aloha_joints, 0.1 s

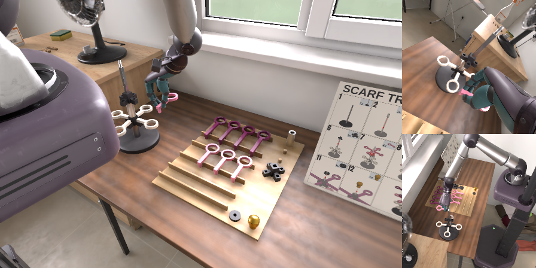R joints -18 65 3 93 -116 -38 39, 436 260 164, -2 -2 -100, -24 97 -1, 7, tips 15 34 124, 23 56 125, 7 58 125, -10 43 56, -22 42 51. Torso joints 892. Base. Camera 51 -325 563, 55 57 -61, 70 -71 -3
[-0.310, 1.129, 0.057, 1.631, -2.032, -0.662, 0.680, 0.08, 0.015, 0.034, 0.124, 0.023, 0.056, 0.125, 0.007, 0.058, 0.125, -0.010, 0.043, 0.056, -0.022, 0.042, 0.051, 0.892, 0.000, 0.000, 0.000]

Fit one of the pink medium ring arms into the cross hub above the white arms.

[-0.458, 1.026, 0.047, 1.627, -2.058, -0.673, 0.844, 0.00, 0.017, 0.049, 0.120, 0.022, 0.048, 0.123, 0.006, 0.051, 0.122, -0.010, 0.043, 0.056, -0.021, 0.041, 0.051, 0.892, 0.000, 0.000, 0.000]
